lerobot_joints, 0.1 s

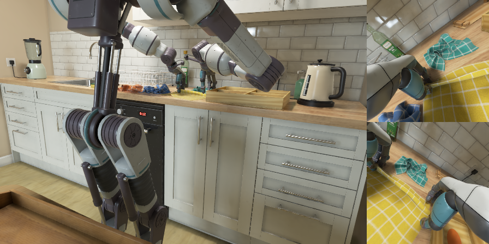R joints 57 32 -59 110 22 -90 65, 676 -65 961, 1 -1 -100, 99 -11 1, 60, tips 21 18 153, 30 98 155, 6 99 154. L joints 104 39 -122 97 44 -48 85, 762 168 931, 1 1 -100, -100 0 -1, 0, tips 22 -48 152, 32 -66 154, 6 -63 153. Torso joints 552. Base. Camera -654 -606 1128, 86 45 -25, 47 -88 3
{"right_j1.pos": 56.7, "right_j2.pos": 32.4, "right_j3.pos": -58.6, "right_j4.pos": 110.2, "right_j5.pos": 21.7, "right_j6.pos": -90.0, "right_j7.pos": 64.6, "right_grip.pos": 50, "right_thumb_x.pos": 21.1, "right_thumb_y.pos": 18.0, "right_thumb_z.pos": 152.8, "right_index_x.pos": 29.8, "right_index_y.pos": 98.1, "right_index_z.pos": 154.6, "right_middle_x.pos": 6.0, "right_middle_y.pos": 98.6, "right_middle_z.pos": 154.3, "left_j1.pos": 104.2, "left_j2.pos": 39.3, "left_j3.pos": -121.9, "left_j4.pos": 97.4, "left_j5.pos": 44.4, "left_j6.pos": -48.0, "left_j7.pos": 84.7, "left_grip.pos": 0, "left_thumb_x.pos": 22.4, "left_thumb_y.pos": -48.1, "left_thumb_z.pos": 152.0, "left_index_x.pos": 32.4, "left_index_y.pos": -66.4, "left_index_z.pos": 154.3, "left_middle_x.pos": 6.2, "left_middle_y.pos": -63.2, "left_middle_z.pos": 152.6, "t1.pos": 552.3, "forward.pos": 0.0, "left.pos": 0.0, "turn_left.pos": 0.0}

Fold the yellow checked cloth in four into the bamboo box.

{"right_j1.pos": 56.1, "right_j2.pos": 32.4, "right_j3.pos": -58.8, "right_j4.pos": 109.5, "right_j5.pos": 21.0, "right_j6.pos": -89.0, "right_j7.pos": 64.5, "right_grip.pos": 51, "right_thumb_x.pos": 21.1, "right_thumb_y.pos": 17.9, "right_thumb_z.pos": 152.9, "right_index_x.pos": 29.8, "right_index_y.pos": 97.5, "right_index_z.pos": 154.6, "right_middle_x.pos": 6.0, "right_middle_y.pos": 97.7, "right_middle_z.pos": 154.3, "left_j1.pos": 104.1, "left_j2.pos": 39.1, "left_j3.pos": -122.0, "left_j4.pos": 97.2, "left_j5.pos": 44.5, "left_j6.pos": -47.9, "left_j7.pos": 84.6, "left_grip.pos": 0, "left_thumb_x.pos": 24.5, "left_thumb_y.pos": -72.5, "left_thumb_z.pos": 141.8, "left_index_x.pos": 29.2, "left_index_y.pos": -48.2, "left_index_z.pos": 146.2, "left_middle_x.pos": 6.6, "left_middle_y.pos": -57.8, "left_middle_z.pos": 149.7, "t1.pos": 551.8, "forward.pos": -0.1, "left.pos": 0.1, "turn_left.pos": 0.0}
